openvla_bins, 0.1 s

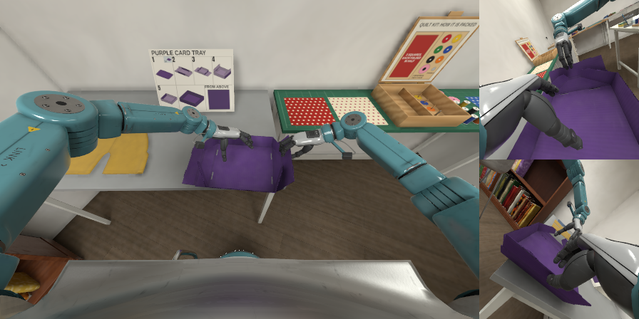R 189 -20 618, -34 52 78, -94 -26 -24, 27, tips 15 26 124, 21 67 125, 4 67 125. L -7 -29 636, 30 70 65, -89 45 -7, 96, tips 16 12 123, 21 -106 124, 4 -106 125. Base. Head 0 55. Camera 600, 0 -57 -82

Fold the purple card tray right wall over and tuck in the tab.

128 128 128 128 128 128 71 128 128 128 128 128 128 128 128 128 125 126 125 121 128 118 255 128 128 128 128 128 128 128 128 128 128 128 128 128 128
